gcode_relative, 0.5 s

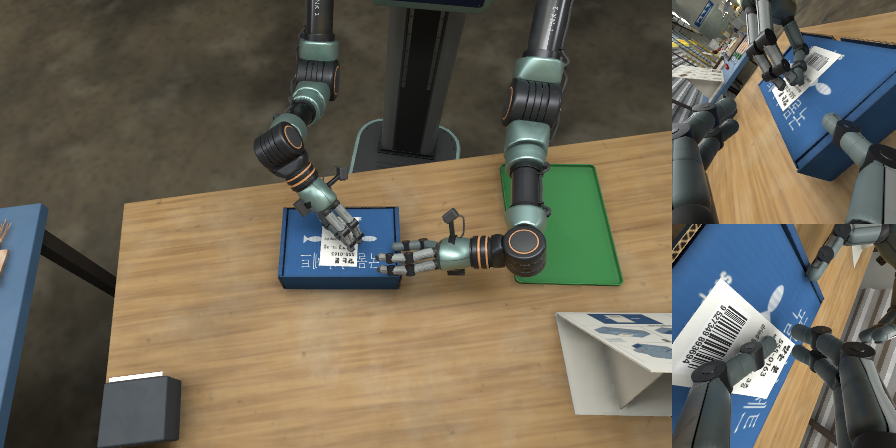R 631 -82 104, 41 62 -67, 36 56 74, 14, tips 0 -16 145, 12 15 146, -12 15 147. L 653 8 124, 5 -94 -33, -68 21 -70, 82, tips 0 47 145, 12 -53 146, -12 -53 147. Base. Camera 987 6 922, -42 -13 -90, -20 98 -5

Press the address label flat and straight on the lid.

T1 G91 G1 X38.5 Y-19.3 Z-0.2 A0.0 B0.0 C0.0 S24.9
T2 G91 G1 X0.3 Y0.4 Z-0.2 A0.0 B0.0 C0.0 S101.2
T2 M100 (thumb) 0.0 7.0 -1.4
